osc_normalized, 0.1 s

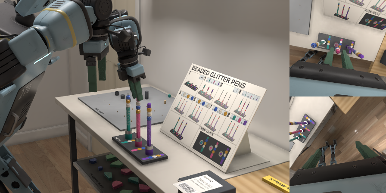R 424 -288 1134, 0 0 -100, 0 -100 0, 110. L 498 2 1005, 20 14 -97, 57 -82 0, 25. Base. Camera 688 -1443 1454, -11 95 -30, 99 11 0

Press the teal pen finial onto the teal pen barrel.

[0.000, 0.000, 0.000, 0.000, 0.000, 0.000, -1.00, -0.011, 0.052, 0.055, 0.000, 0.000, 0.000, 0.49, 0.000, 0.000, 0.000]
